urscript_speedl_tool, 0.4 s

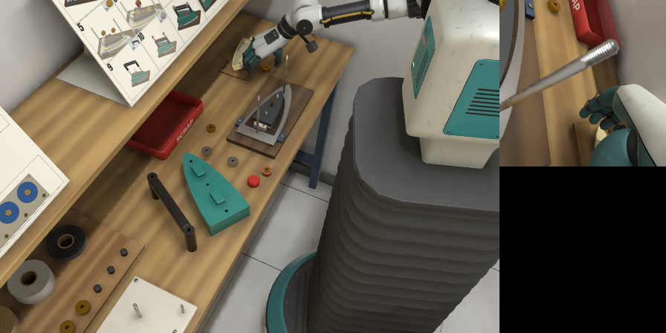R 51 979 1137, -9 97 22, -93 0 -37, 73, tips 15 4 126, 21 92 126, 4 92 125, -12 92 122, -27 89 109. Base. Camera 1035, 1 79 61, 100 -1 0

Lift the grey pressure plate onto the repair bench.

speedl(in_tool([0.160, 0.083, -0.105, 0.22, 0.31, 0.90]), a=5)
rq_move(87)
set_thumb([0.000, 0.004, 0.001])
set_index([0.000, -0.010, 0.000])
set_middle([0.000, -0.003, 0.000])
set_ring([0.000, 0.000, 0.000])
set_little([0.000, 0.000, 0.000])
set_base([0.000, 0.000, 0.000])
